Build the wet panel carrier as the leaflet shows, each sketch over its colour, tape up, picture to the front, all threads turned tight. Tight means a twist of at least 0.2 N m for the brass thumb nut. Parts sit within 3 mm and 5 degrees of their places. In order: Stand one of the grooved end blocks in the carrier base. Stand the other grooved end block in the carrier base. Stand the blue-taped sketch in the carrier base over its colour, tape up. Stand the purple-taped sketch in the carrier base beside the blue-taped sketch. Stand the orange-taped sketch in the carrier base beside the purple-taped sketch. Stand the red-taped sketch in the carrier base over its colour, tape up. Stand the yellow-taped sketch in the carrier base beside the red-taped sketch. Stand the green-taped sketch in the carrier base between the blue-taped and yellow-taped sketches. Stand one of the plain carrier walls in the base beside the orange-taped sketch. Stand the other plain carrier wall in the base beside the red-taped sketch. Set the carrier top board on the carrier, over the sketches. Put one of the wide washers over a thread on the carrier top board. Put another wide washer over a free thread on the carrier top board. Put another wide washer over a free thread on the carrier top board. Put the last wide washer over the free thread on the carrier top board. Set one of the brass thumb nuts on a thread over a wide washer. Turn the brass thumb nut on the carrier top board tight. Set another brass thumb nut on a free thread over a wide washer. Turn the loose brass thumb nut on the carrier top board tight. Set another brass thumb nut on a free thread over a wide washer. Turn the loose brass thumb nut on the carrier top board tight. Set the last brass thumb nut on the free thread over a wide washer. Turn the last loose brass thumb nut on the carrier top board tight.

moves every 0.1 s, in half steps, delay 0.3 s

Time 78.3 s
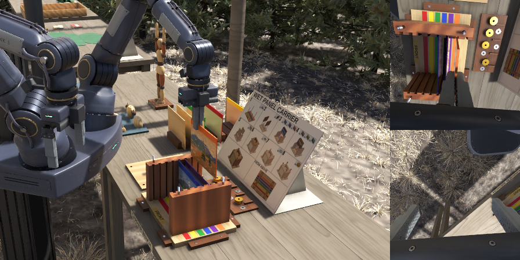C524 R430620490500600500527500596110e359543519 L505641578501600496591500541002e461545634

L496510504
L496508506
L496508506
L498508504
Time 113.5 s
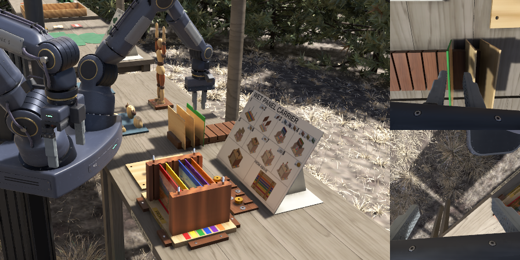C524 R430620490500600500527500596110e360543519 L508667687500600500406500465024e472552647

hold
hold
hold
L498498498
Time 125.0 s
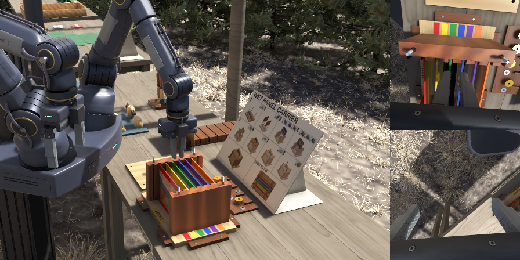C524 R430620490500600500527500596110e359543519 L490665580501600500591500542013e453545614

L489502631
L489502629
L489502631
L487502633
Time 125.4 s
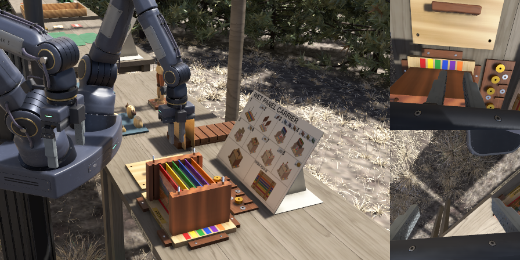C524 R430620490500600500527500596110e360543519 L488665604500600500591500542024e452541630

L489502631
L489502633
L489502633
L489502629
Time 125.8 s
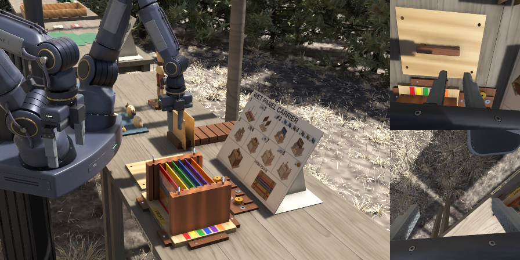C524 R430620490500600500527500596110e360543519 L486666634500600499591500542024e450539648

L491502631
L491502629
L491502629
L493502623
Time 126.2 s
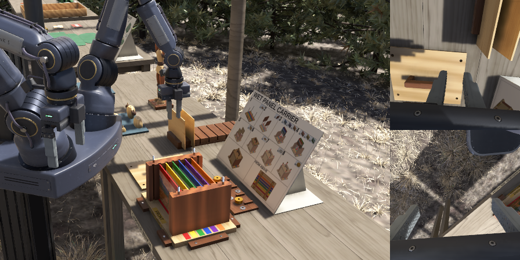C524 R430620490500600500527500596110e360543519 L484666659500600499591500542024e445539662

L492502607
L494502579e519512517
L496500550
L500500524
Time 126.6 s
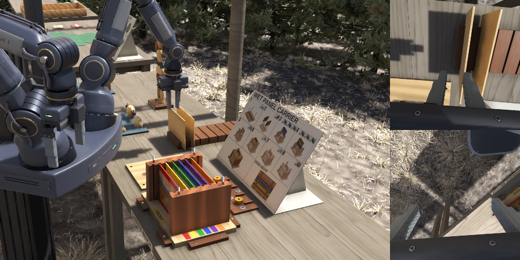C524 R430620491500600500527500596110e360543519 L482667689500600499591500542024e445542669

L498500506
hold
L498498500500500500500
hold
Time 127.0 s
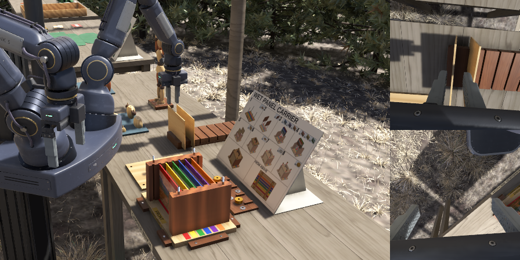C524 R430620491500600500527500596110e360543519 L481667701500600500591500542024e448544672

L500502500
L498510498
L498520498
L498534498
L500542498
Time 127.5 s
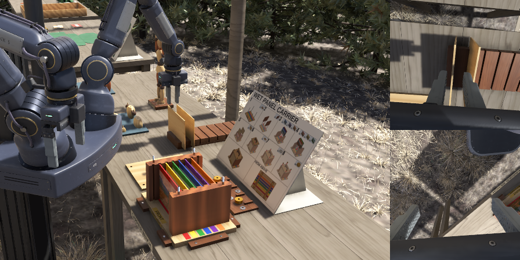C524 R430620491500600500527500596110e360543519 L481667701500600500591500542024e448544672

L500538500
L498528500
L498514500
hold
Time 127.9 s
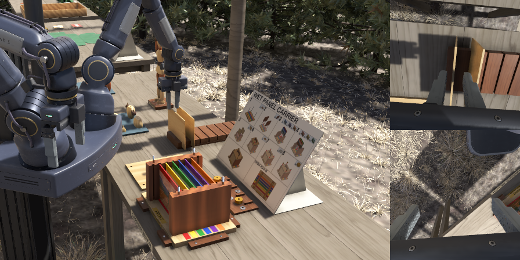C524 R430620491500600500527500596110e360543519 L481674700500600500591500542024e454547674

hold
L500498500500500500476
hold
hold
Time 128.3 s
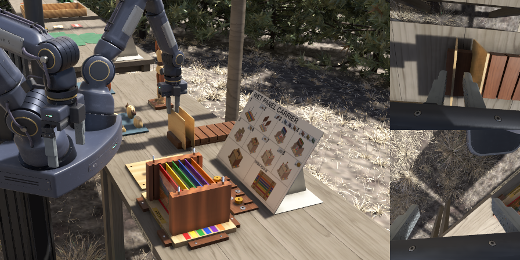C524 R430620491500600500527500596110e360543519 L481678700500600500591500542024e457549676

hold
hold
hold
hold
hold
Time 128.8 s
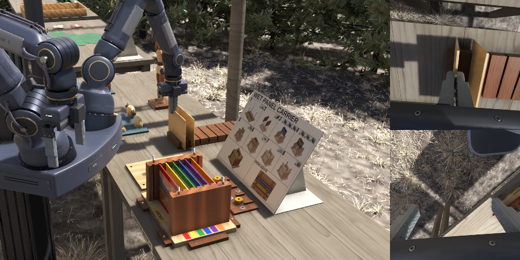C524 R430620491500600500527500596110e360543519 L481678700500600500591500542002e457549676

hold
hold
L500500496
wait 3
L498486500
L498468500
L498446500
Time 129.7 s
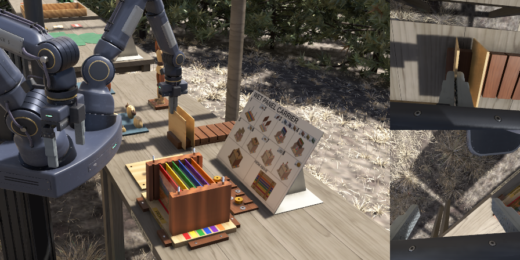C524 R430620491500600500527500596110e360543519 L481678700500600500591500542002e457549675

L498428498
L498412498
L501408490
L509418459
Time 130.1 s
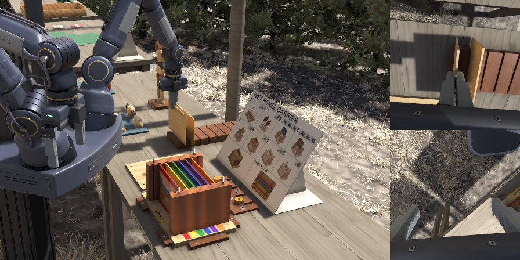C524 R430620491500600500527500596110e360543519 L481670700500600500591500542002e452546673

L517434425498500500500
L525454394
L530468380
L529476374498500500500
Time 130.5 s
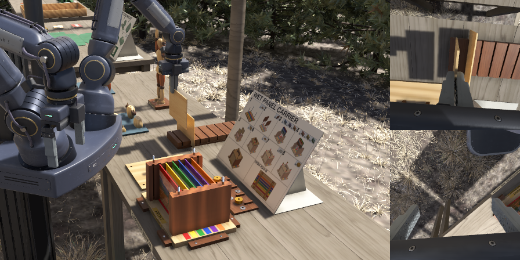C524 R430620491500600500527500596110e360543519 L482653695500600500591500542002e435539670

L529476376496500498500
L529476376
L527476376
L529476378
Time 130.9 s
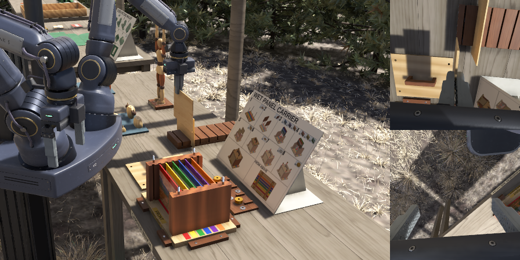C524 R430620490500600500527500596110e360543519 L488646670500600499591500541002e428537670

L529474376496500500500
L531474373
L529476376
L529476376498500498500
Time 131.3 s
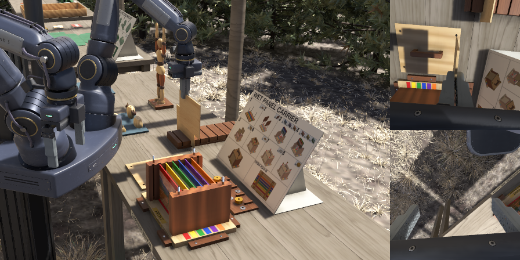C524 R430620490500600500527500596110e360543519 L495641644501600498591500541002e433537667

L529476378
L527474378496500498500e541506433
L529474374e541510427
L529474376e541514427
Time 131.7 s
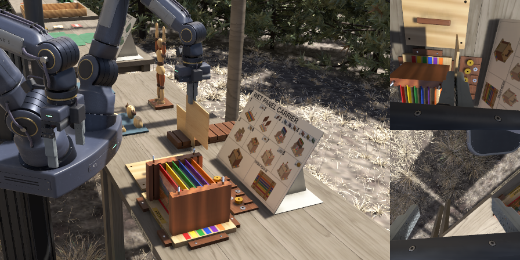C524 R430620490500600500527500596110e360543519 L501636618501600497591500541002e443538658

L528482384e541518427
L522512408498500498500
L514546439
L506552473
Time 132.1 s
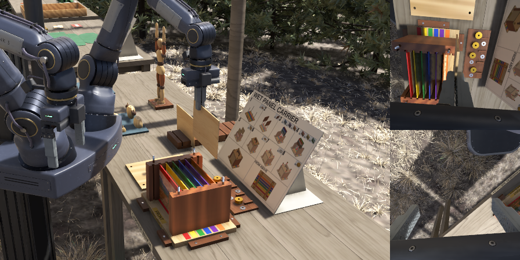C524 R430620490500600500527500596110e359543519 L508631591501600496591500541002e452540644

L502542494
L498522504
hold
L498498502
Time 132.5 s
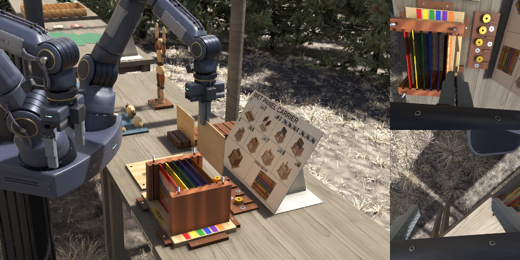C524 R430620490500600500527500596110e359543519 L511639580502600496591500541002e459544632

hold
hold
hold
L498498504
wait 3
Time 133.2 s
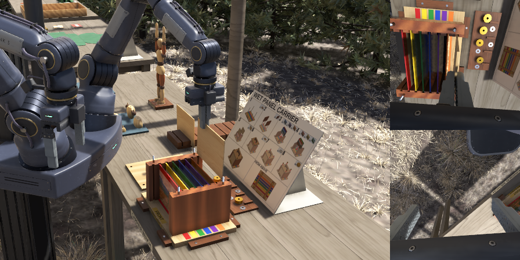C524 R430620490500600500527500596110e359543519 L510641580502600495591500541002e460545632

L498498502498500500500
L498498502496500498500
L496500504494498496500
L496502504492498495500
L496504504492500497500
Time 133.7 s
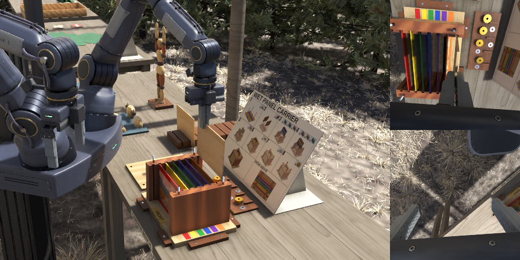C524 R430620490500600500527500596110e359543519 L510641580502600495591500541002e460544632

L498504504
L498508504498500498500
L496510504
L496508506
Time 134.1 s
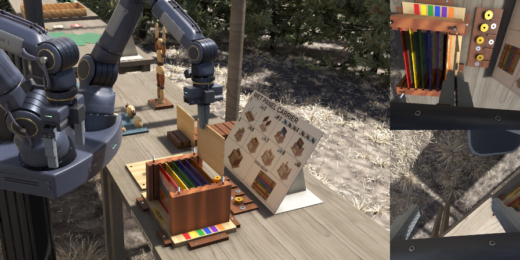C524 R430620490500600500527500596110e359543519 L510641581505599490591500542002e459543634

L496508506
L498510504500500502500
L500510500502500502500
L500508498504500502500
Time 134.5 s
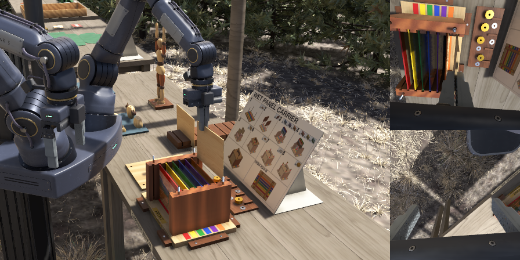C524 R430620490500600500527500596110e359543519 L510643581506599489591499542002e459544635

L500508498506500502500
L500508498504500502500
L500508498504500502500
L500506498
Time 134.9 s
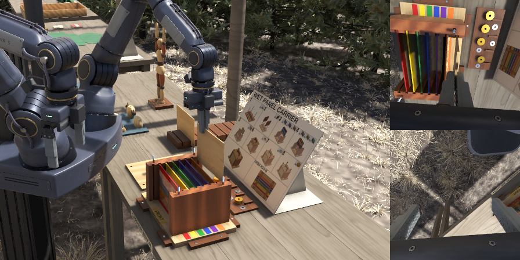C524 R430620490500600500527500596110e359543519 L510645581505599490591500542002e461545633

hold
L498500500500500500500
L498498502
hold
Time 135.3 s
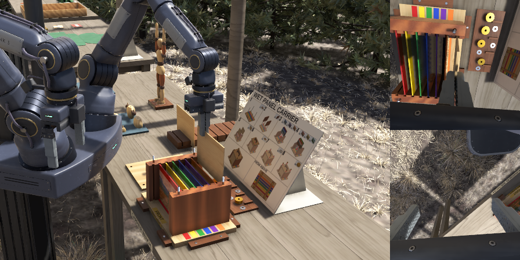C524 R430620490500600500527500596110e359543519 L510647580503600493591500542002e462546631

L498500502
L498512502
L498526502
L498548502
L500566502
L500576502
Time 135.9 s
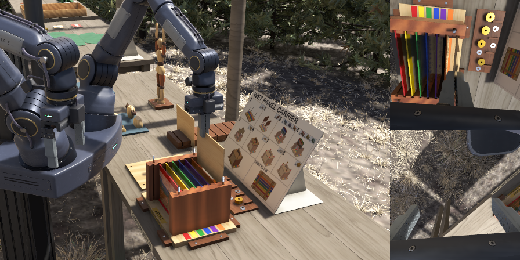C524 R430620490500600500527500596110e359543519 L510648580503600494591499542002e463546630

L498572502
L498566502
L498560502
L498540502
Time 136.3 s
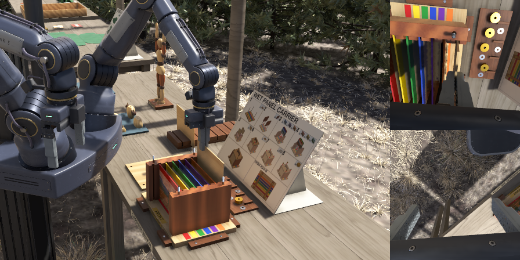C524 R430620490500600500527500596110e359543519 L511661580503600494591500542002e468551626

L498524502500500500511
hold
L498502502
hold
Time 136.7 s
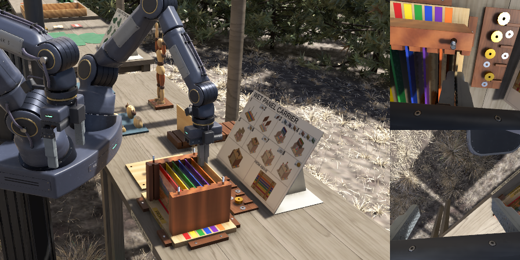C524 R430620490500600500527500596110e359543519 L511674580503600494591500542002e473556621

hold
hold
hold
hold
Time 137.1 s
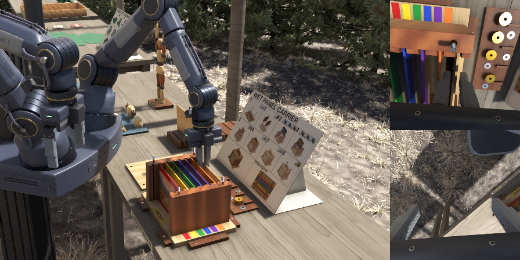C524 R430620490500600500527500596110e359543519 L510675580503600494591500542013e474557621

hold
hold
L500486502
L498470502
L496444506
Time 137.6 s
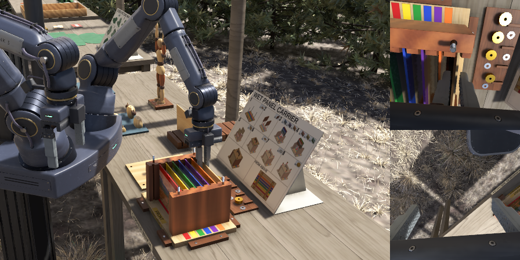C524 R430620490500600500527500596110e359543519 L510675580503600494591500542013e474557621

L495426516
L491428545
L487448575502500502511
L483474601
